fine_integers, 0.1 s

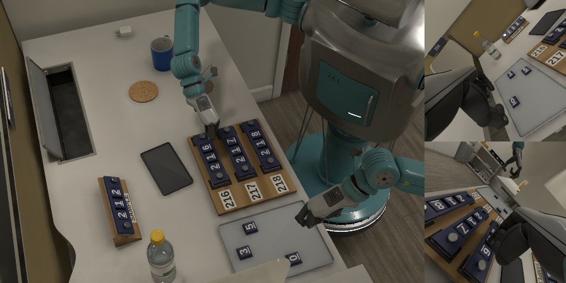R 524 -220 75, 7 15 -99, 40 90 17, 0, tips 21 44 80, 17 47 124, 6 44 75. L 601 188 158, 0 0 -100, -87 50 0, 22, tips 16 -21 107, 16 -73 108, 7 -44 74. Base. Camera 1214 386 1228, -46 -40 -79, -66 75 0
52368,-22006,7457,6339,30300,2563,0,2095,4390,8026,1724,4746,12442,609,4367,7460,60069,18788,15803,-15779,27154,-21,2239,1621,-2070,10699,1650,-7257,10793,660,-4362,7403,0,0,0

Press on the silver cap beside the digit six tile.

52222,-24453,7427,2711,31035,2613,0,2098,4400,8009,1712,4733,12449,576,4371,7507,60034,18789,15827,-15779,27149,-27,2235,1626,-2079,10696,1619,-7170,10782,662,-4361,7327,-1,4,2
